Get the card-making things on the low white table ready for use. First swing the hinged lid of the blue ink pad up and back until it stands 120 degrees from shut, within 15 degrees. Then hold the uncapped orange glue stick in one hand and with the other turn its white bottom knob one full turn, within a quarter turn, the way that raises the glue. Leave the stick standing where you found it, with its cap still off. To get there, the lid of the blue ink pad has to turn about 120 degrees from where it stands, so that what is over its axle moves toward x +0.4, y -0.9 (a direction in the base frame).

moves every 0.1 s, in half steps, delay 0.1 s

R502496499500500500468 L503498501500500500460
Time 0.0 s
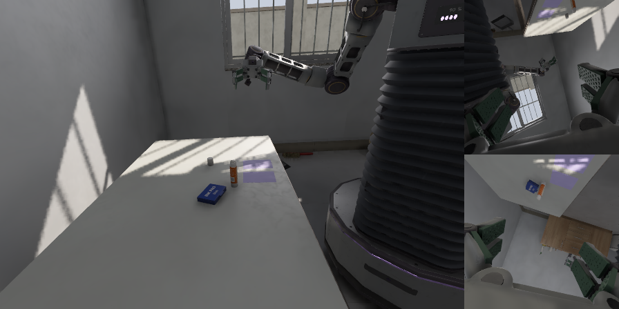C523 R520519462487542410599505487112e623523514 L591499329462521590408503460112e706519302

R494504485506494511500 L490504508495498507460
R484514463517486527500 L471516518489496517460
R472526438529478544500 L448532533481496531500
R462534418537468555500 L428546544472494540500
R455538406543458561500 L417552553466492546500
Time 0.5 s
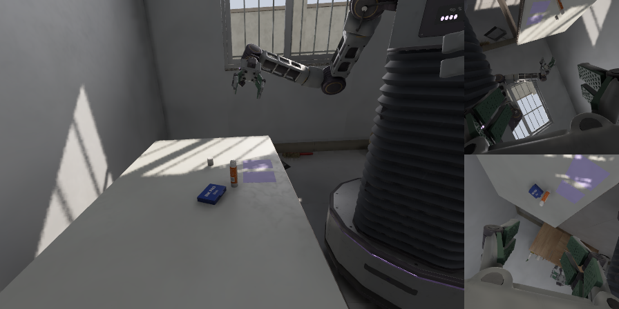C523 R516523455487550414597524499080e619523514 L585503333457523588410487459112e702521304

R453540403545454562500 L412554555463492548460
R455538402545450557500 L412554555460492547460
R456538403543446554500 L415552554458492544464
R458536411540446549500 L420550549460494540500
R463530420537450542500 L428544544462496535500
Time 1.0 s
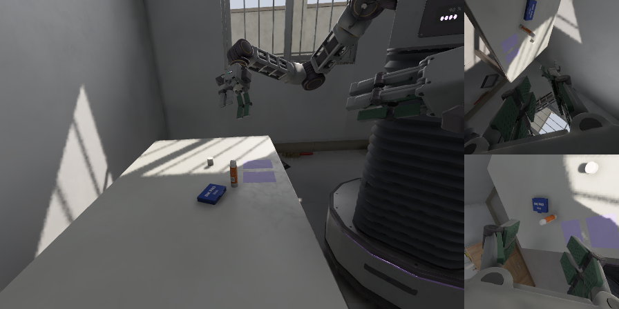C523 R503536426488576436555559559080e594517516 L558520348440531574430435470030e691527314

R465526428534454536500 L435540540463496532500
R471522439529460527500 L446532534467496527500
R477518451522466520500 L456526529473496522500
R480514459519468517500 L462522523476498518500
R481514460519470517500 L464522522476498518500
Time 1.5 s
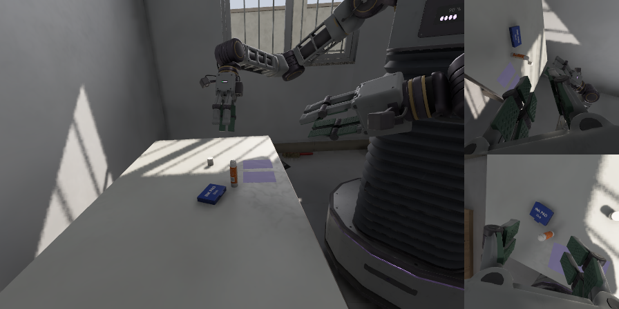C523 R495543408488587453510548587080e568505512 L542530358430535563450414492030e682529321

R481514460518470515500 L466520521477498517500
R481514462518470513500e461510446 L471516518482498512500
R481514462517470511500e472530433 L476512515485500510500
R482516460517470511500e477536426 L478510514487500509500
R482514460517470511500e481534424 L478510514487498509500
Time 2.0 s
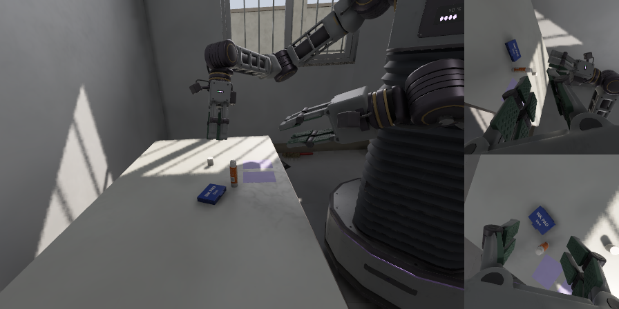C523 R489549397489593465478532592080e557505499 L533535363426536556461408508030e676530325

R480516456519466510500e482534414 L480510513486498508500
R476522447524458510500e480532397 L482508512486500508500
R473526439526450511500e481526383 L484506513486500508500
R475528438528446510500e479512384 L487504509488500507500
R477534442530442509500e473488394
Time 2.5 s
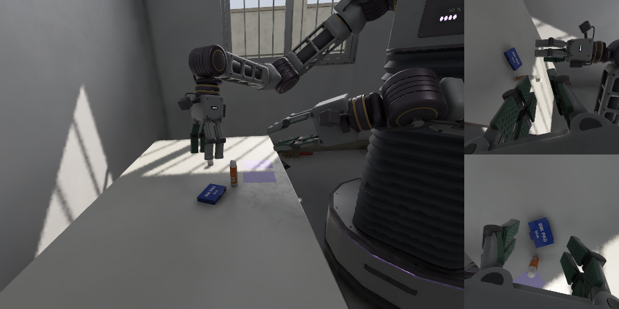C523 R483555384491597479445512583080e551513474 L528538366423538552467407518030e672529327

R479544454531442506500
R486556471526450502500
R493558488519460501500
R498548496514470501500
R501530502509480500500
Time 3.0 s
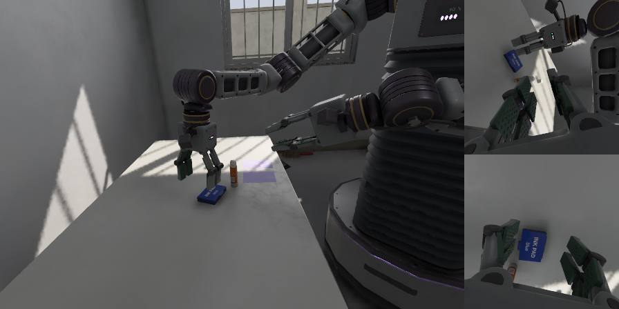C523 R478569373492600501411492544080e547509452 L527538367422538551468407521030e671529327

R503512501
hold
hold
hold
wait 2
R503494501 L504494500
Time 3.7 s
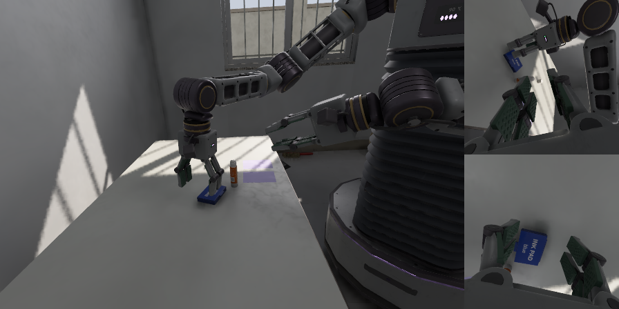C523 R478573373492600503408491539080e547509450 L527538367422538551468407521030e671529327

R504492503
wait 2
R502496499
hold
R507510496
R512530493501498502494
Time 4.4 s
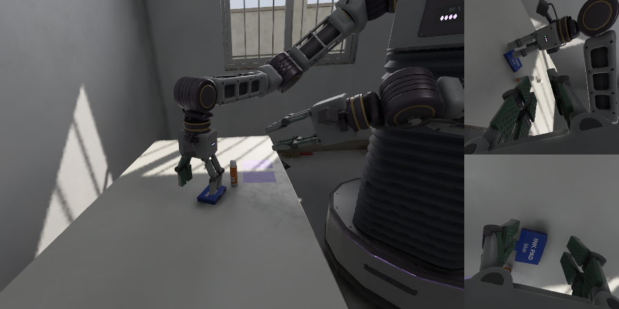C523 R478572373492600503408492539080e547509450 L527538367423538551468407521030e672529327

R512542493
R508542493500498500500
R505534497
R503524501
R503510501
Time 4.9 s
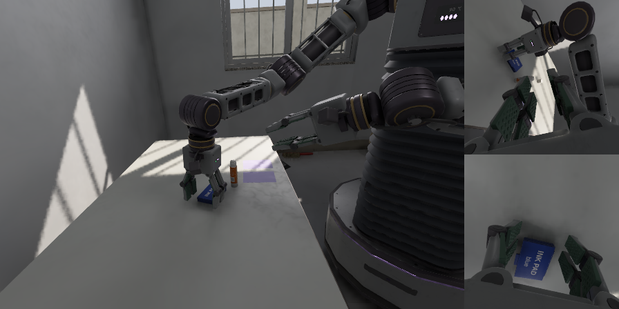C523 R480583372492600503408491537074e549511447 L527538367423538551468407521030e672529327

R503500501
hold
R503496501500500500460
R502496499500500500460
R502496499501500502460
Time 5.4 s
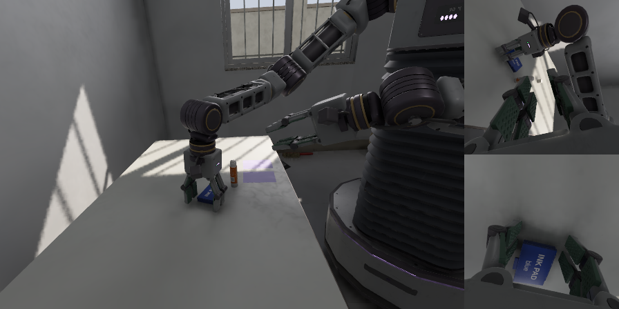C523 R480585372492600503408491537074e549512447 L527538367423538551468407521030e672529327

R501496502501500502460
R501498502500500500490
R501498502500500500490
R503496501500500500490
hold
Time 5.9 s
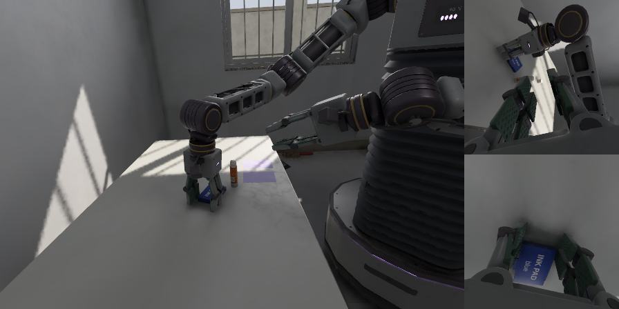C523 R480585372492600503408491537058e549512447 L527538367422538551468407521030e672529327

hold
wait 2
R503474501
R502448499
R502418499501502502500 L503496501
R504398498
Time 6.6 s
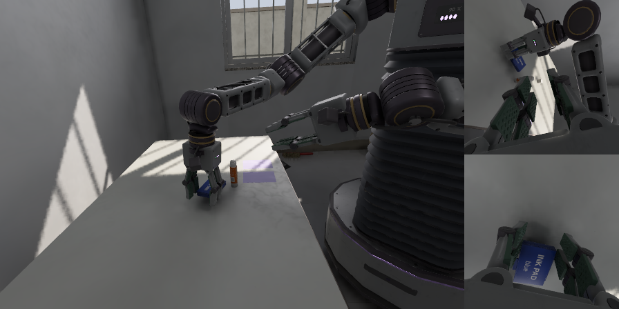C523 R480580372492600503408491537058e548511448 L527538367423538551468407521030e672529327

R506388494
R514386488503504501500
R529390475508516510500
R549402464510524515500
R564428467509522516500
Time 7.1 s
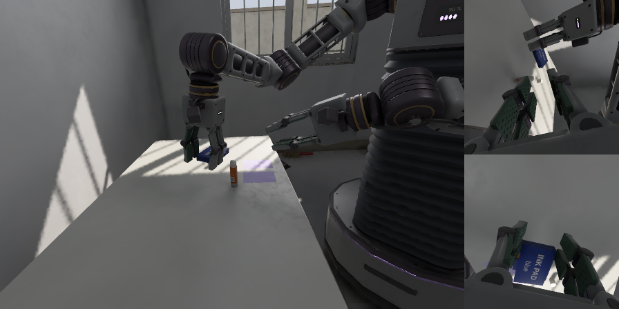C523 R483552369488599506411487543058e545507450 L527538367423538551468407521030e672529327

R569452480506516511500
R558476493505510504500
R540488498
R522496499
R509498500500500500500
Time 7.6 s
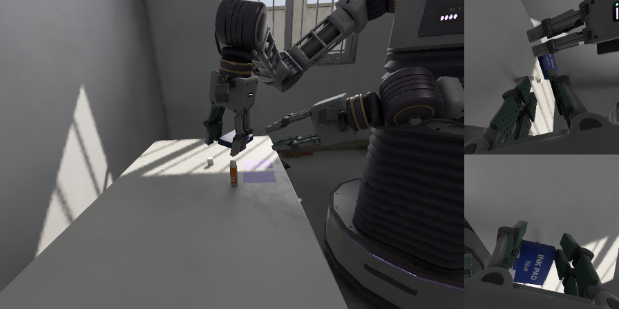C523 R498540365481597512418477553058e546509448 L527538367423538551468407521030e672529327

hold
hold
L483498511501500502500
L464502522
L455502527
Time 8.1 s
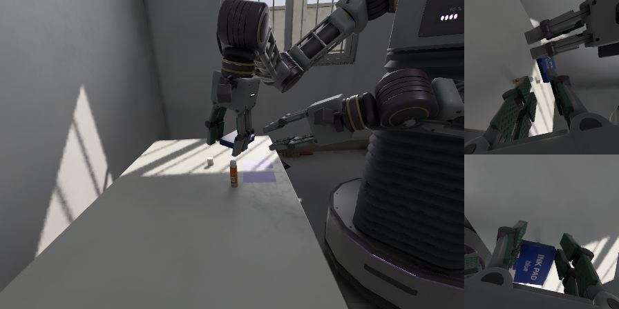C523 R499541365481597512418477553058e547509449 L526538367422537551469407520030e670528328

L457502526501498502500
L468500520
L478496514
L484494509
L487494509
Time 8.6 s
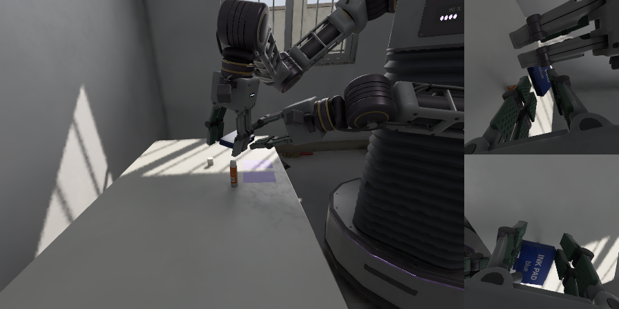C523 R499541365481597512418477553058e547509449 L515539374422536551470407520030e661526334

L494490506
L499484503500500500500
L500480500
L500478500
L501472502
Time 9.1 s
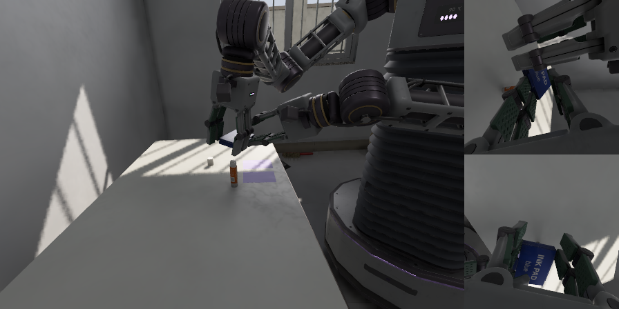C523 R499540365481597513418477553058e547509449 L513537374422537550469407520031e658524335

L501470502
L501474502
L500474500e492492490
Re495494498 L503482501
hold
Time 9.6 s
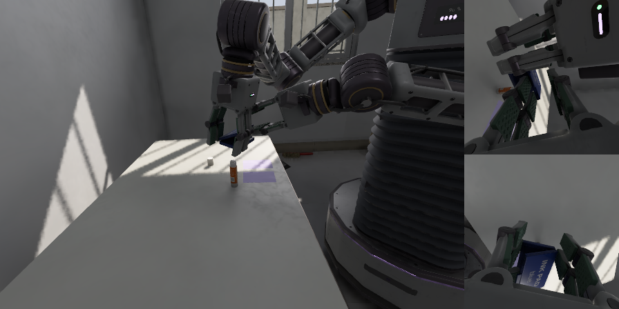C523 R499541365481597512418477553058e547509449 L513531375422537550469407520030e657523333

hold
hold
L516490491
R498496501 L533482482
R481496499 L556474474
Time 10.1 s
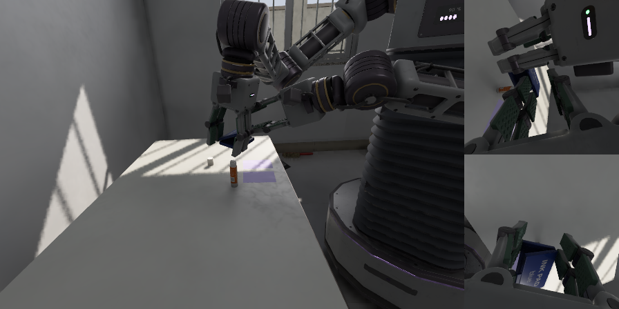C523 R499541365481597512418477553058e546508449 L515530374422537550469407520030e658523332

R458504498499496498500 L571468475
R440528510496490493500 L572470481
R435554527493482488500 L564474488
R444572535491478487500 L549482494
R459580534491480489500 L532486496498502501500
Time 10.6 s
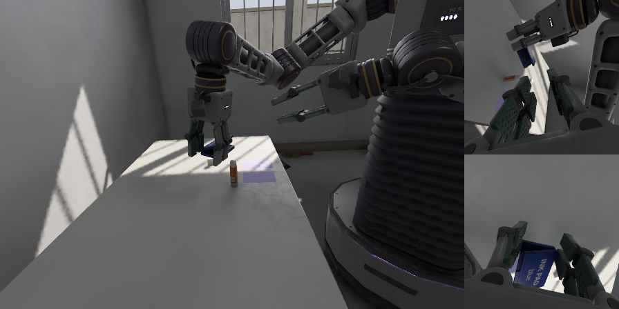C523 R487548367486599509413483547058e544506448 L531523369422537550469407520030e672528325

R477580524493488492500 L517492498483510511500
R491578512496494497500 L506496499465518524500
R500578504 L503496501447526536500
R502576504 L503496501435530543500e494468455
R501568502 L502496499430532548500
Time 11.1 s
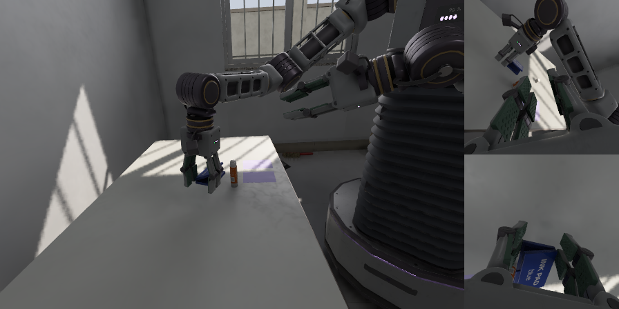C523 R480572372492600504408491538058e547509450 L535522368422536550493414551030e675526319

R503558501500498500500 L502498499430534548500
R503540501 L503498501429534546500
R503520501 L503496501428534547500
R503504501 L504496500428534547500
R503498501498500501520 L502496499430534548500
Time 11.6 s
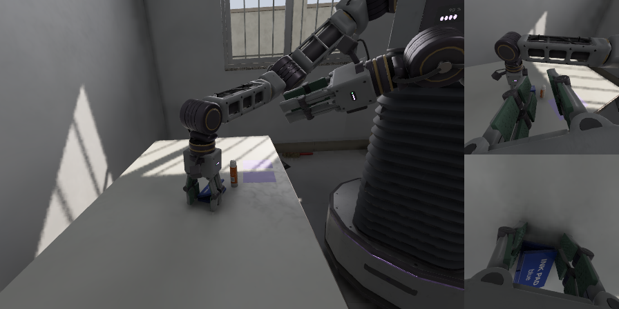C523 R480585372492600504408491538058e549512447 L535522368422537550542472586030e674517308

L502496499430534548500
L502496499433532544500
L503496501458520528500
hold
hold
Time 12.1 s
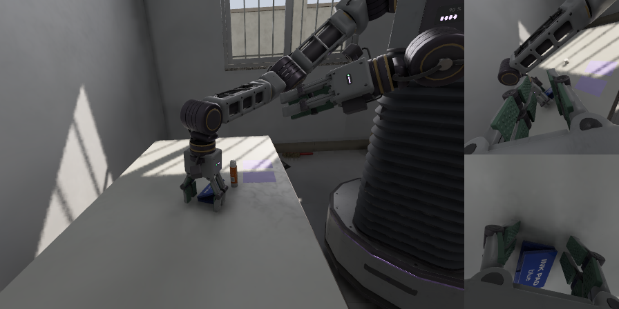C523 R480585372492600503408491538078e549512447 L535522368422536551562533571030e673508301

L503496501500500500500
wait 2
R508482502506500511500
R516468505512500521466
R528460510516498532500
R536462516517498539500
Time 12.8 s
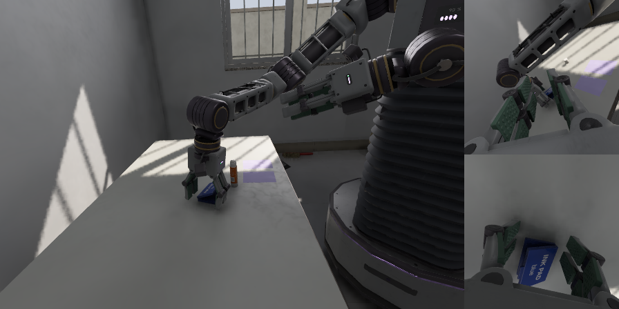C523 R482582373484599507409483537077e550513450 L535522368422536551562533571030e673508301

R538476523516500537500
R532492526515500531500
R514500525510500518500
R492502523504500507500
R480494518
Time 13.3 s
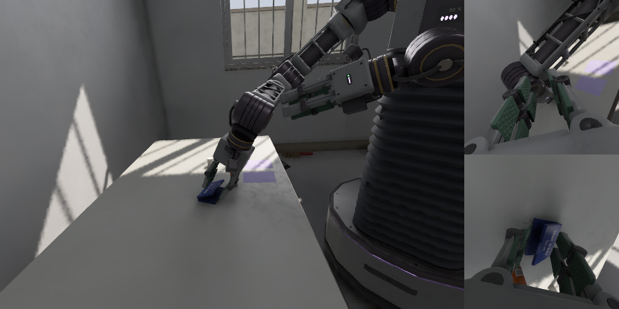C523 R490577378457588518418453533044e552516462 L535522368422536551562533571030e673508301

R483484514
R486474512
R488468511
R489468509
R492470507500500500460
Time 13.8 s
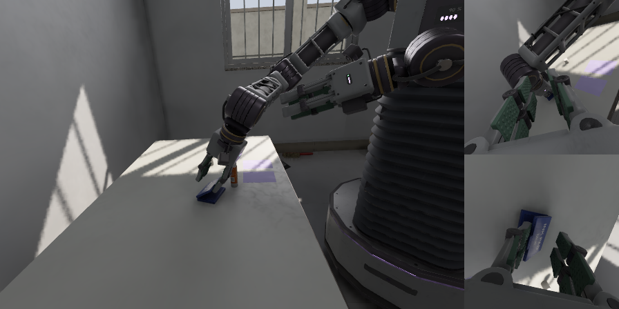C523 R485574382456588518418453533044e550514464 L535522368422536551562533571030e673508301

R511474499500500500460
R532478487500500500460
R540490482500500500470e502502495
R537500484
R523502492
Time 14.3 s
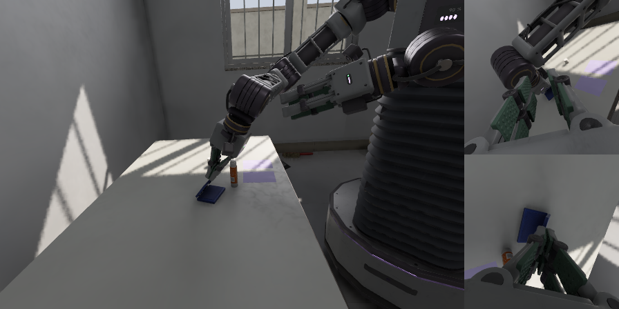C523 R488568381456588518418453533000e550513465 L535522368422536551562533571030e673508301

R510500497
hold
hold
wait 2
L523486487499502503516
R503498501 L540480473501504506500
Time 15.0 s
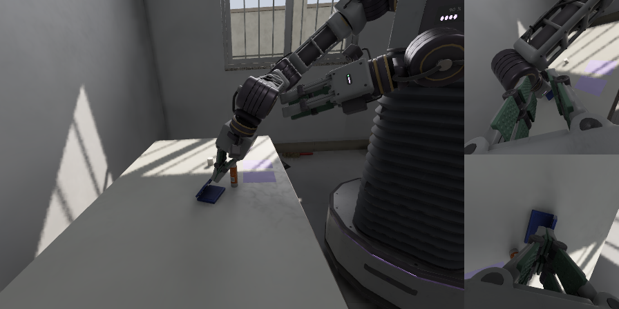C523 R492569380457588518418453533000e550514465 L535522368422536551562533571030e673508301

R501508502 L541484466501508511500
R499518503 L534494466501512513500
R500526504 L529498466500512516500
R500526504 L527500467501512518500
R497520504 L519504472502512520500e531552531
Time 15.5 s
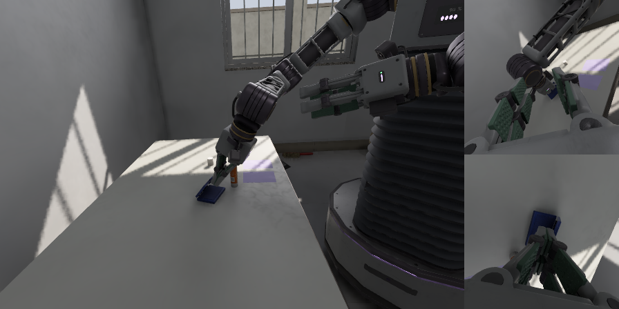C523 R491572380457588518418453533000e551515465 L543520361423530556563538567046e684507295

R495514503 L511512474502512520500e521566550
R495514503 L505514477503512521500e511564558
R496512502 L504512475501512522500e504556557
R496512505 L506514474501512522500e497548557
R496512505 L507516471502514524500e489544559
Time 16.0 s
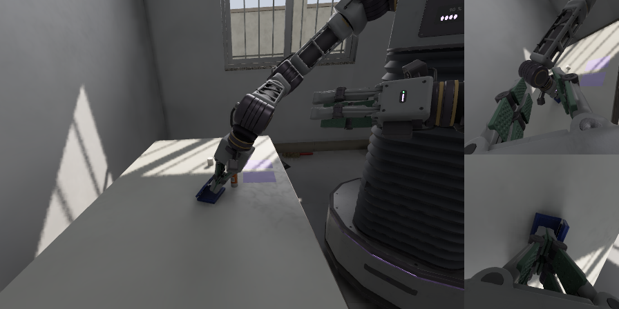C523 R490579381457588518418453533000e552516464 L546523353425515565563549561046e690521307

R498510501 L506520465501516531500e477544570
R500510500 L506528458502516538500e463538573
R498508501 L509530454506516540500e452520558
R498500501 L509526458505514538500
R497496504 L507522462505512534500
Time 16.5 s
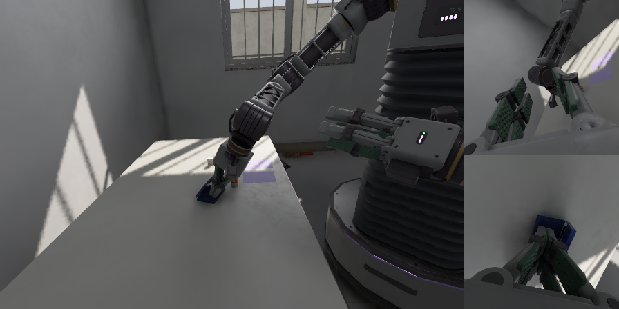C523 R489582381456588518418453533000e552516464 L548530341436491576553566553046e683531323

R495494503498500501512 L505522463504510532500
R491490505 L506518469505508529500
R489486506500500500527 L505512477504506523500
R489488506 L503506485501504513500
R491494505502500499518 L502500495
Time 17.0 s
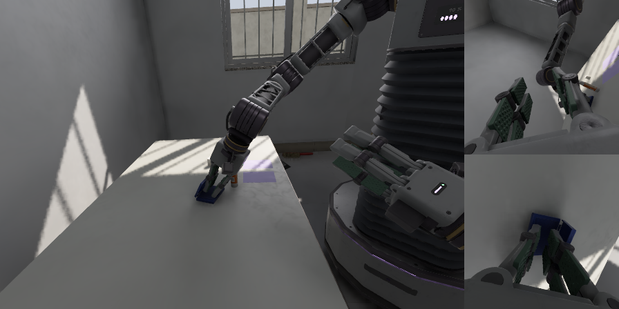C523 R486580382456588517418453533024e552515465 L550536332448470580537577552046e668527326

R488494507 L502496499500500500500
R489494506500500500521 L503496501
R490496508
R494498506500500500515
R496498505
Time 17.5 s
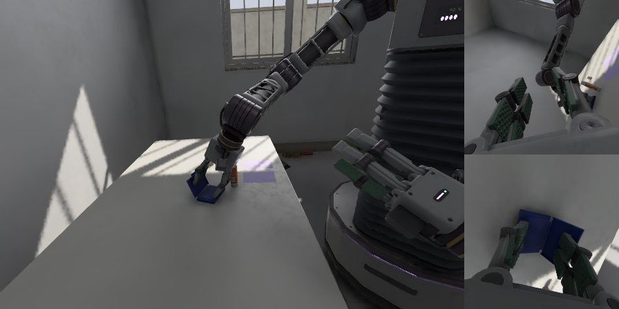C523 R483579383456588517418453533055e551514465 L550537331449469580536577552046e667526326

hold
R501500502
hold
hold
R514480497
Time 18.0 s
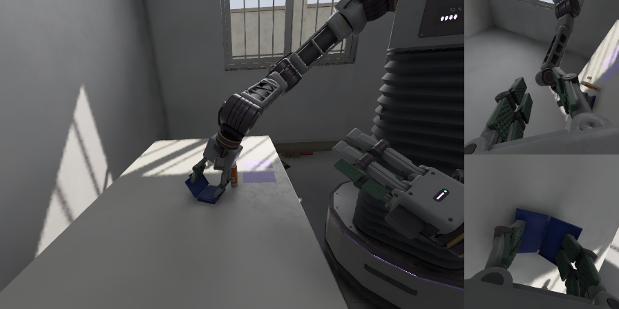C523 R482579384457588517418453533065e551514465 L550537331449469580536577552046e667526326

R527456492501500502494
R539428488497504504500
R545414491491512505500
R555410500482522508500
R561416512473534513500
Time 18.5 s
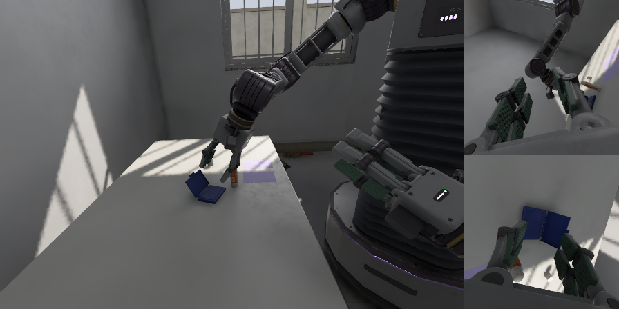C523 R491563382455588515421453540059e550513468 L550537331449469580536577552046e667526326

R564444524461546517500
R565472531452554517500
R563490532450556514500
R558498530450552514500e551520559
R554512532454548512500
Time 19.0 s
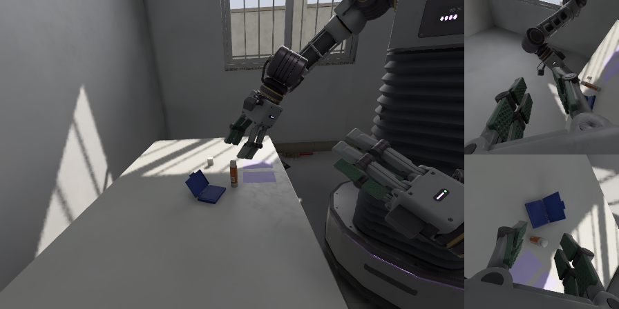C523 R508553389448585502456471585059e559517484 L550537331449469580536577552046e667526326

R553528535461540508500
R547536531469530506500
R531532524479522503500
R518522515487514501500
hold
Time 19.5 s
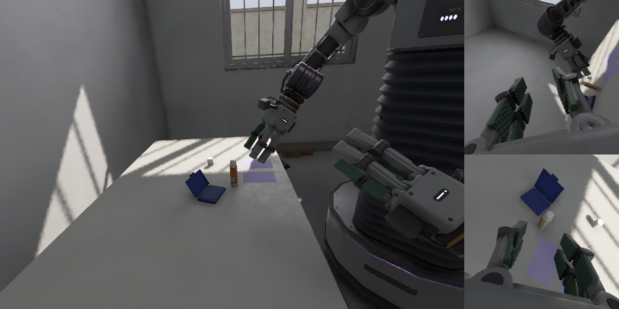C523 R519561397443582493485498599059e574521499 L550537331449469580536577552046e667526326

hold
R502496499
hold
hold
R480508497
R456522495
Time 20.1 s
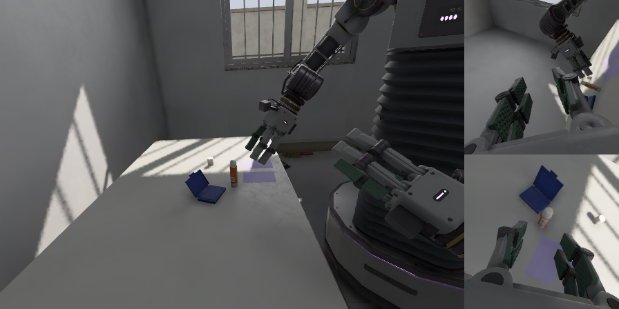C523 R519562398443582492486500599059e575521500 L550537331449469580536577552046e667526326

R442532493
R439534493
R450534496498500501500
R464532497
R476528497
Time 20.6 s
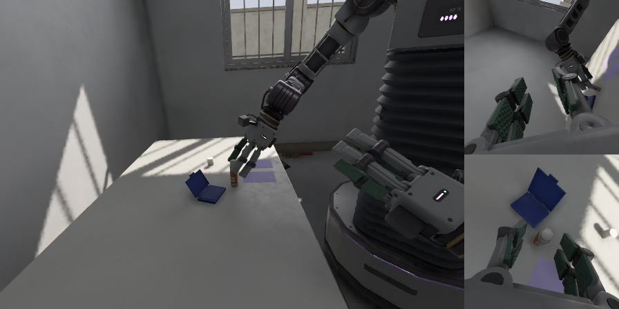C523 R504572396443582492486500599059e573523495 L550537331449469580536577552046e667526326

R483522498e493502488
R493512499
hold
hold
R501496502500500500460
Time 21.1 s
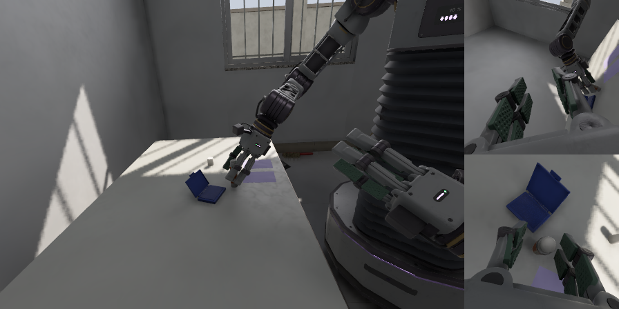C523 R501577395443582492486500599059e572523493 L550537331449469580536577552046e667526326

R501496502500500500460
R500496500500500500460
R502496499500500500463
hold
hold
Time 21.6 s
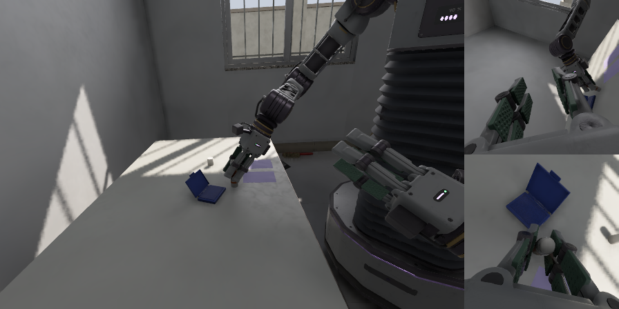C523 R500577395443582492486500599022e572523493 L550537331449469580536577552046e667526326

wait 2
R502470499496502500500
R504444495490504494500
R518420479476510486500
R536412457462514477500
R554416436452520467500e515524473
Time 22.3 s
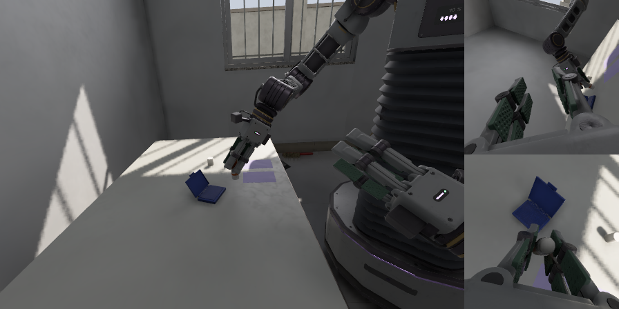C523 R502566393447584486490510599022e572523494 L550537331449469580536577552046e667526326

R565424423447524458500
R570426416448524451500
R571426413449524448500
R572428415454524445500
R569428418459524443500
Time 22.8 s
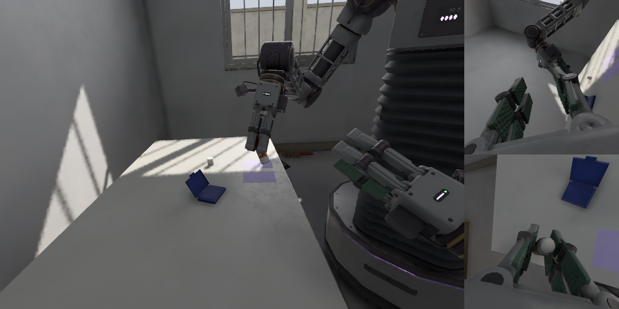C523 R519545374476586455524550583022e579532481 L550537331449469580536577552046e667526326

R563434424465520444500
R556444435473514451500
R540458453482510464500
R525470470489506476500
R513484486493504488500
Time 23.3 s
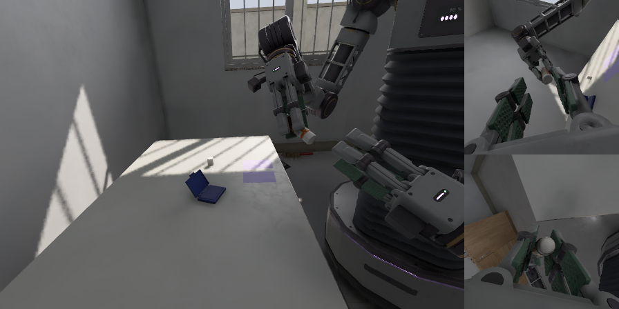C523 R534530356505574433561550561022e585539460 L550537331449469580536577552046e667526326

hold
hold
hold
hold
L489490517495498507500
L475482534490496515500
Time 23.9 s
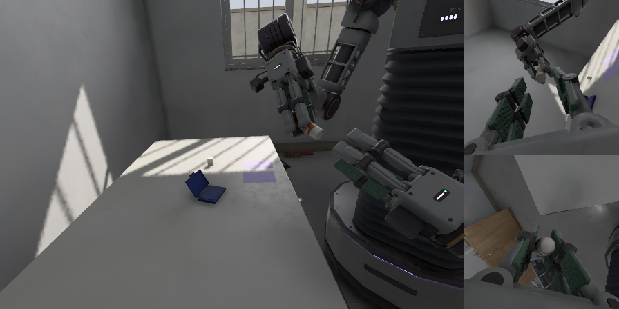C523 R535528354508572431565549559022e586539458 L550537331449469580536577552046e667526326

L470478541491496516500
L473482538492496511500
L479484532495498507500
L487488526
L494492515
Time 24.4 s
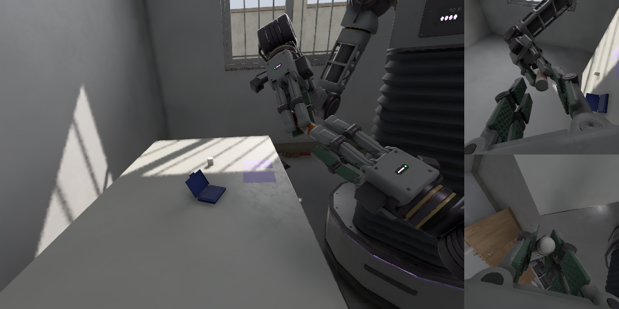C523 R535528354508572431565549559022e586539458 L542533341450470581525584547046e662525330

hold
hold
L502496499500500500466
L503496501
hold
